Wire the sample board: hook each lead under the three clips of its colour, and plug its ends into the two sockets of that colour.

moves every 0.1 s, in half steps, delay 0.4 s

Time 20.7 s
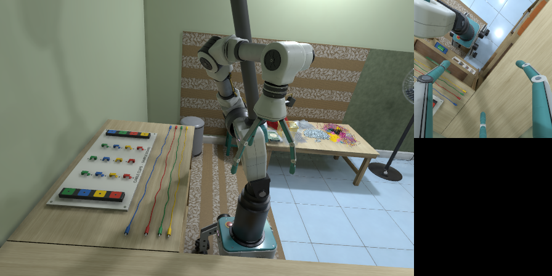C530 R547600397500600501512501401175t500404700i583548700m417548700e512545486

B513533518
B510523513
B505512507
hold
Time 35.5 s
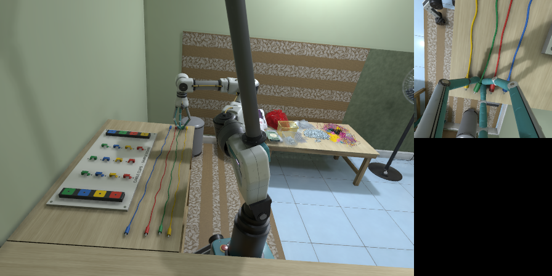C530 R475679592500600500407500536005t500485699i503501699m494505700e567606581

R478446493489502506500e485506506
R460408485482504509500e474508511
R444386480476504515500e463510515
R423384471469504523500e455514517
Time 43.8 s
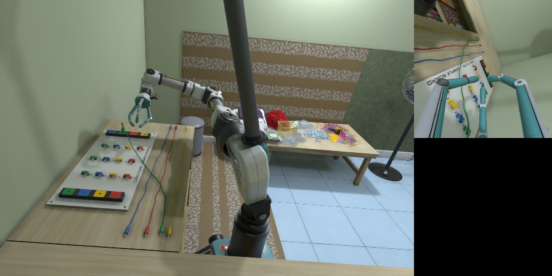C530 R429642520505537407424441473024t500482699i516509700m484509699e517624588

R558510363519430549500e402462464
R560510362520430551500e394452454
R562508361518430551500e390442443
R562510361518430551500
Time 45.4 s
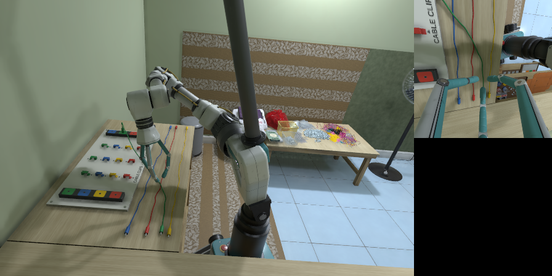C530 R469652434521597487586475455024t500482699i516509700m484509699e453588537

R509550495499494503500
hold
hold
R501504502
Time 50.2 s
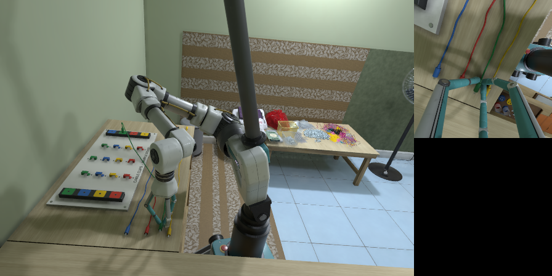C530 R477674405498600498600501491003t500486698i502500699m494504699e443587491

R485338535479460516500e533468575
R474340532479462516500e532474565
R458348527482466517500e525482548
R430368512484478517500e516488526
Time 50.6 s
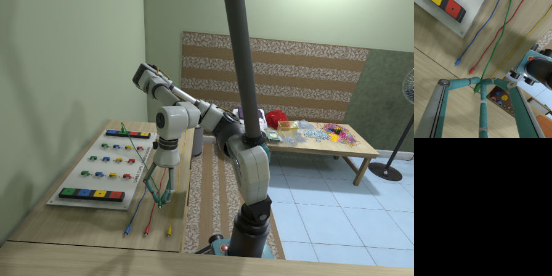C530 R475650409492599485599510511003t500486698i502500699m494504699e447579506

R400392499487490518500e506492503
R375424482491504518500e494496476
R358454471496516518500e488496461
R350476464498524517500e483496443
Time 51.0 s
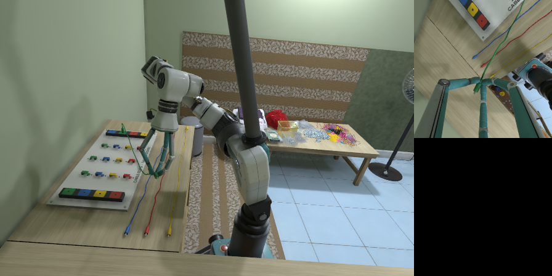C530 R470624412488595472593521529003t500486698i502500699m494504699e453575520

R346488462499528516500e481498433
R345490460499530516500e479500427
R345494460499532516500e480500420
R344500458499532516500e482500415
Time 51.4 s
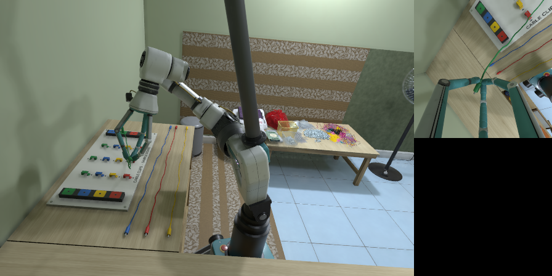C530 R449612409479592468592530526003t500486698i502500699m494504699e453574522

R350514460500530518500e481506413
R369550467503522519500e477520422
R398592475508514519500e473534437
R436628486511504517500e472548460
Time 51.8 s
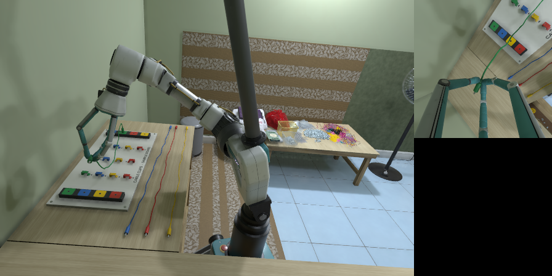C530 R423610402467590473592537511003t500486698i502500699m494504699e451575513

R469646496512496514500e471556475
R490638503512494510500e475552484
R501616506511492508500e479546482
R505576504
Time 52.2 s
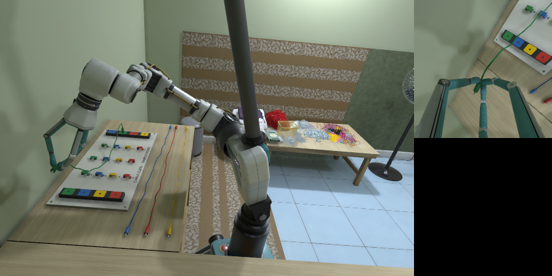C530 R402618397456588480589545502003t500486698i502500699m494504699e448577503

hold
hold
R502504504
hold
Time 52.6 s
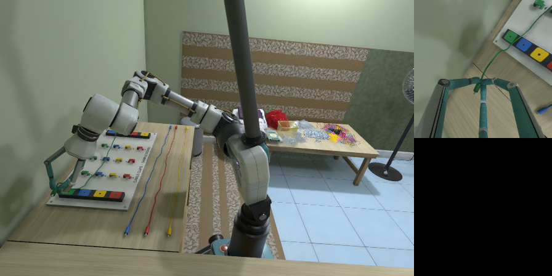C530 R399639397452586485587550508003t500486698i502500699m494504699e444585502

hold
R473506501503508505500
R444514498507516510500
R414530491508522519500
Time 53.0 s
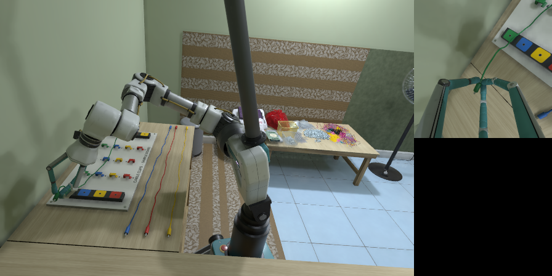C530 R399642397452586485586550509003t500486698i502500699m494504699e443587502

R398546482506520528500
R398560475500514534500e487540432
R406568468494504540500e485548447
R416574465489496540500e483562459
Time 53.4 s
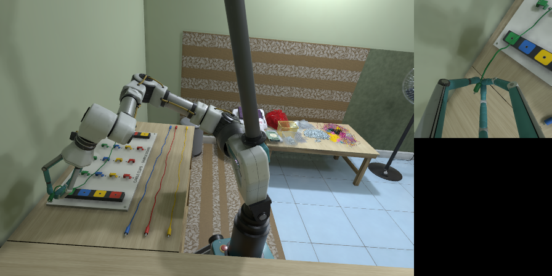C530 R393643397448585490585552506003t500486698i502500699m494504699e442588500

R424572468488492538500e483568468
R440550480501488527500
R457518500516486514500
R480470526538486496500
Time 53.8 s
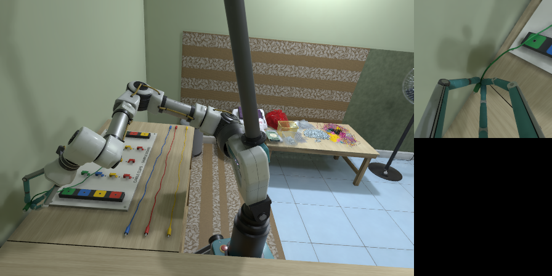C530 R376652393433574494574567500003t500486698i502500699m494504699e440593491

R499436550556486482500
R516420564567486473500
R527424567576488473500
R528440569579488478500
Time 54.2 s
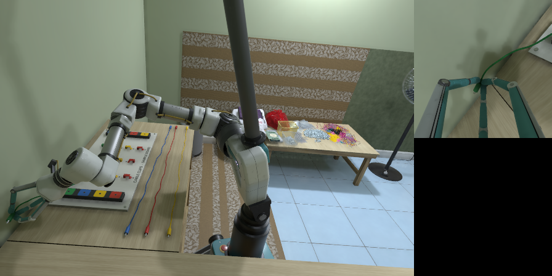C530 R366658390425565491565576507003t500486698i502500699m494504699e439600488

R529456568583486485500
R529470571583486494500e529464426
R530486574585488498500
R534506586584496501500
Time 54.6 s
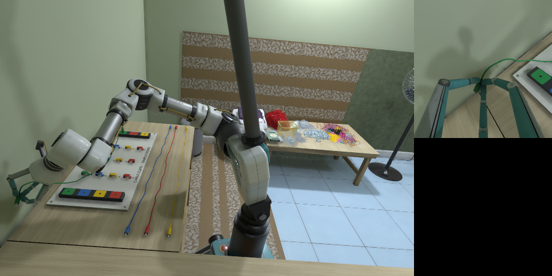C530 R368647400433573512572559537003t500486698i502500699m494504699e442588484

R540532597581504503500
R542558605573514505500
R544574604562520506500e495544444
R536578581544518506500e492550447
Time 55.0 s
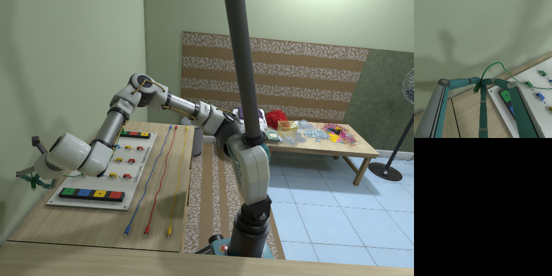C530 R372642414434564540570532564003t500486698i502500699m494504699e447581476

R524578553527514504500e492554450
R513568529514508501500
R507560514
R504544507
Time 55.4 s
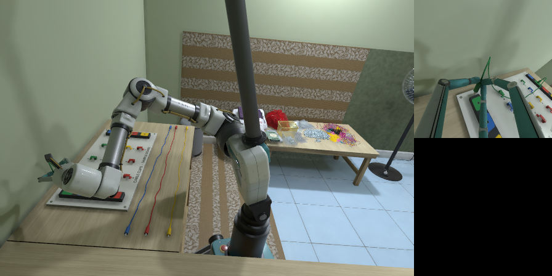C530 R379649431437542565574507567003t500486698i502500699m494504699e447583470

hold
hold
hold
hold
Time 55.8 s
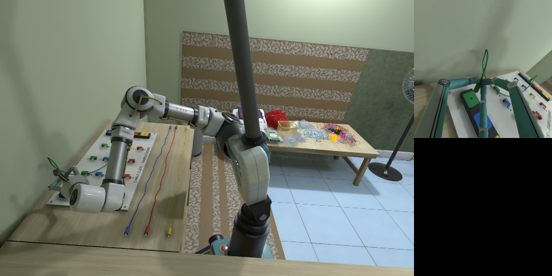C530 R381660436439535572577502564003t500486698i502500699m494504699e446589466

R503508501
R506516499
R505520502
R501520506
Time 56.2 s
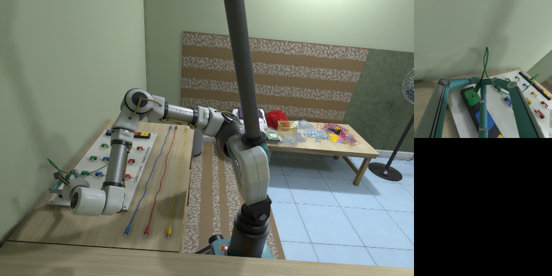C530 R381662436439535572577502564003t500486698i502500699m494504699e445591465

R501516506
R504512503
R508508498
R512506493
